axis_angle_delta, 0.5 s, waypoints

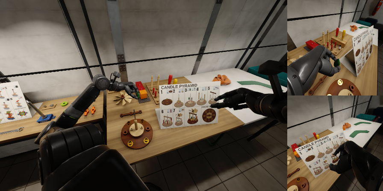R 461 48 334, 0 64 -77, 100 -1 0, 21, tips 15 21 124, 15 72 126, 6 44 75, -10 40 66, -21 39 59. L 360 413 220, 29 -62 -73, -92 -40 -2, 9, tips 16 -29 124, 16 -62 125, 7 -45 63, -11 -43 56, -22 -42 51. Base. Head 44 39. Camera 58 62 602, 55 54 -64, 70 -72 -1

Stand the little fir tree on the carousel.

right position: -0.1 0.0 0.0; rotation: -0.29 -0.89 -0.35 0.1; gripper: 2.2; thumb: 0.0 0.0 0.0; index: 0.0 0.0 0.0; middle: 0.0 0.0 0.0; ring: 0.0 0.0 0.0; little: 0.0 0.0 0.0
left position: -11.0 -5.4 -8.4; rotation: 0.04 0.00 -1.00 13.0; gripper: 0.0; thumb: 0.2 -1.7 -0.5; index: 0.2 1.6 -0.5; middle: 0.0 0.0 0.0; ring: 0.0 0.0 0.0; little: 0.0 0.0 0.0
base: 0.0 0.0 0.0
